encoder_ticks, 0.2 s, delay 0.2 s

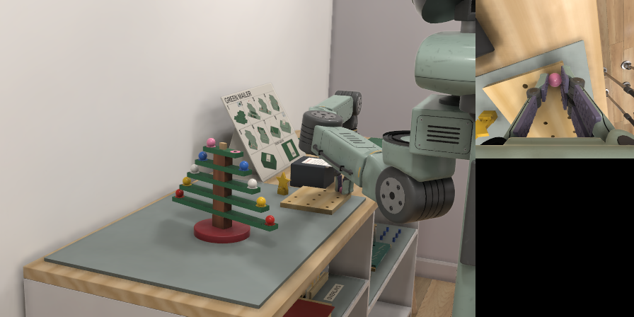R joints 37 97 92 53 83 92 19, 526 -602 44, 0 0 -100, -94 33 0, 19. Torso joints 608. Base. Camera 26 1264 585, 40 -89 -24, -91 -41 2
2467,3155,3100,2652,2988,3099,2266,19,608,0,0,2048

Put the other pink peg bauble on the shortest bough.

2442,3190,3079,2674,2969,3133,2304,11,608,0,0,2048
